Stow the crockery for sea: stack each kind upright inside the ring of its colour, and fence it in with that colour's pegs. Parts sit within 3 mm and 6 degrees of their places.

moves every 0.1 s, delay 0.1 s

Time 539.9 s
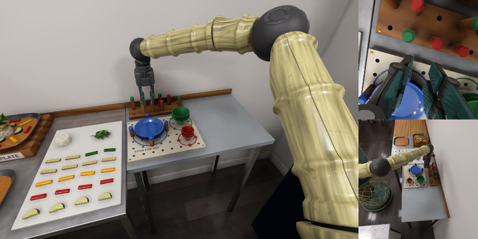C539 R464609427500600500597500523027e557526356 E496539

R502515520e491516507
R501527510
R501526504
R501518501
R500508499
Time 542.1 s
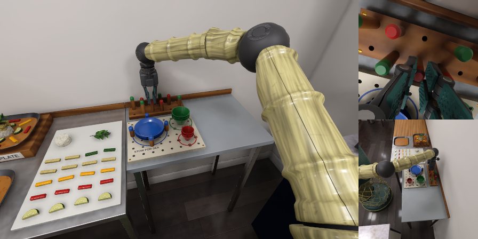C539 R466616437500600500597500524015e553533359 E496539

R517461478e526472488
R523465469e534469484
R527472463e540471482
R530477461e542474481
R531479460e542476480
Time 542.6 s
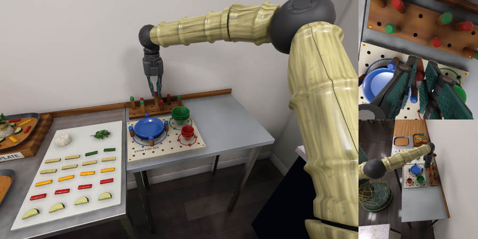C539 R475598425500600501597500524015e569518352 E496539

R531480460e541478478
R530481459e539480477
R530481459e539482476
R531481460e539484475
R531482460e538487474
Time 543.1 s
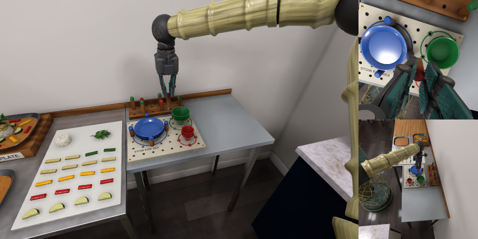C539 R492587403499600501597500524015e591506339 E496539

R531486459e538489473
R531493459e537493474
R528511463e533500481
R523530470e526508491
R515544480e516513501
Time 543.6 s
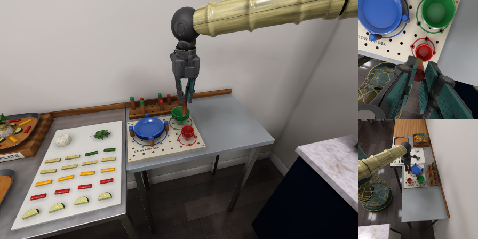C539 R508583382499600501597500524015e611502326 E496539

R509550488e508515508
R505550493e502516512
R502545496e499515512
R501534497e497511510
R500521499e498507507
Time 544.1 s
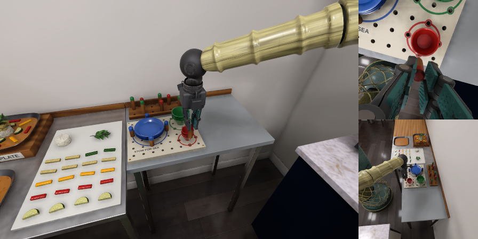C539 R513608375500600500597500523015e616509329 E496539

R499509499
hold
R500499500
hold
hold
R500500501
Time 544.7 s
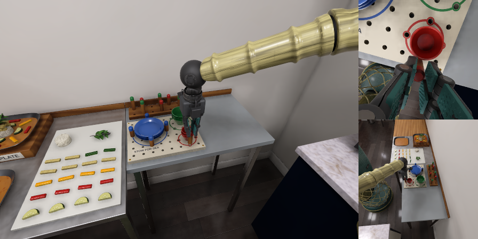C539 R513614375500600500597500523015e615511331 E496539

R500501503
R500501503
R500501502
R500503501
R500505500
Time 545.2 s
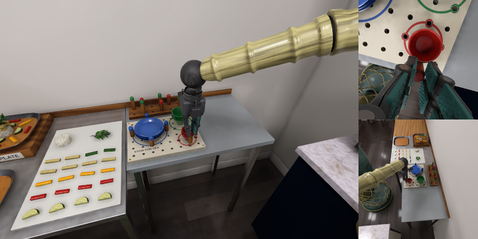C539 R513615376500600500597500523015e615512331 E496539

R500506500
R500505500
R500505500
R500506500
R500506500
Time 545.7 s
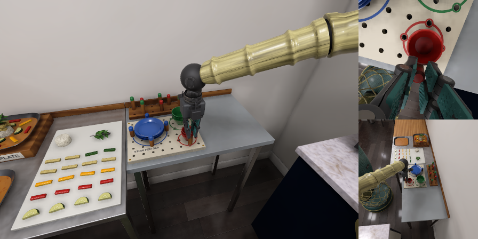C539 R513618376500600500597500523015e614512332 E496539

R500506500
R500505499
R500507499e500504503
R500508500e499505504
R500508501e499504503
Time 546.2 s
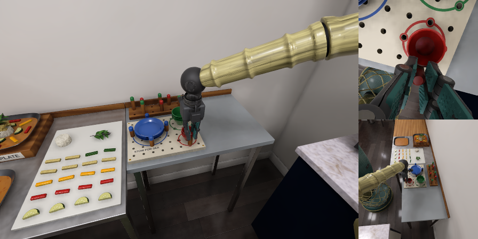C539 R513620376500600500597500523015e614514333 E496539

hold
R500500500
hold
hold
hold
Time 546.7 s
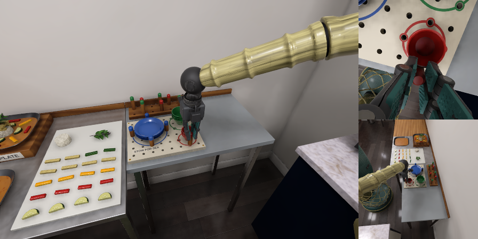C539 R513620376500600500597500523015e614514333 E496539

hold
hold
R500500500500500500512
hold
hold
hold
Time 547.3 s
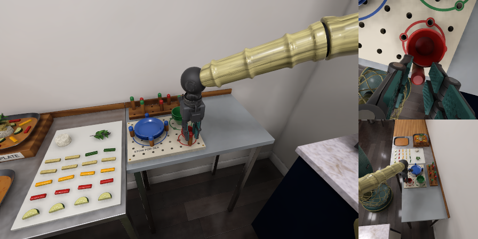C539 R513620376500600500597500523027e614514333 E496539

hold
hold
R500494501
R498486504
R491477515
R484474526e484495507
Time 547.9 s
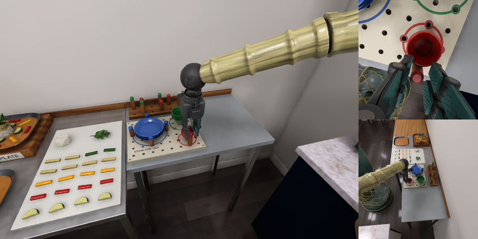C539 R513616377500600500597500524027e614512332 E496539

R478479538e476500514
R475487544500500500505e469504519
R474492547e465508521
R473494548e464510522
R473497548e463512522
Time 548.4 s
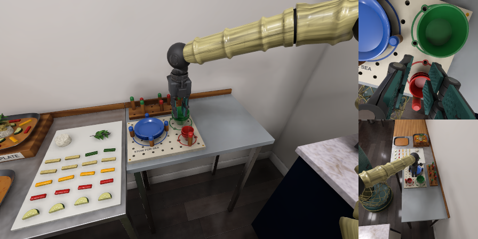C539 R502608397500600499597500523027e601513340 E496539

R473500548e461514522
R473502548e460516521
R473503548e459518520
R473507548e458522520
R474512546e457526520
